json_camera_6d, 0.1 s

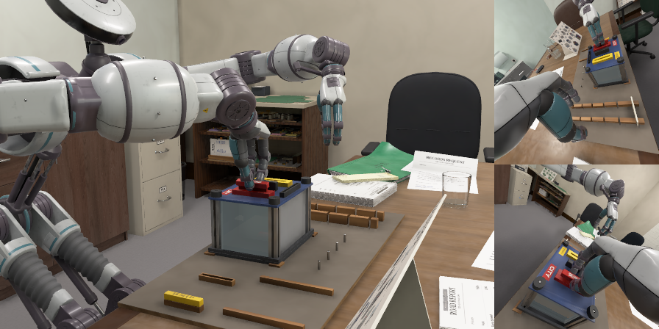R 11 31 1233, 8 92 38, 41 -38 83, 10, tips 21 43 154, 34 73 155, 9 73 155. L 225 -79 1536, 2 98 21, -3 -21 98, 62, tips 22 -17 153, 34 -99 155, 9 -99 155. Base. Camera 1223, -1 -98 -21
{"right": {"position": [0.011, 0.031, 1.233], "rotation": [-0.907, -0.097, 0.410, 0.415, -0.379, 0.827], "gripper": 0.010, "thumb": [0.021, 0.043, 0.154], "index": [0.034, 0.073, 0.155], "middle": [0.009, 0.073, 0.155]}, "left": {"position": [0.225, -0.079, 1.536], "rotation": [-1.000, 0.021, -0.023, -0.026, -0.212, 0.977], "gripper": 0.062, "thumb": [0.022, -0.017, 0.153], "index": [0.034, -0.099, 0.155], "middle": [0.009, -0.099, 0.155]}, "base": [0.000, 0.000, 0.000]}

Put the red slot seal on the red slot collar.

{"right": {"position": [0.012, 0.032, 1.233], "rotation": [-0.907, -0.098, 0.411, 0.418, -0.346, 0.840], "gripper": 0.000, "thumb": [0.022, 0.051, 0.151], "index": [0.033, 0.068, 0.153], "middle": [0.009, 0.068, 0.153]}, "left": {"position": [0.225, -0.079, 1.536], "rotation": [-1.000, 0.021, -0.023, -0.026, -0.212, 0.977], "gripper": 0.061, "thumb": [0.022, -0.017, 0.153], "index": [0.034, -0.099, 0.155], "middle": [0.009, -0.099, 0.155]}, "base": [0.000, 0.000, 0.000]}
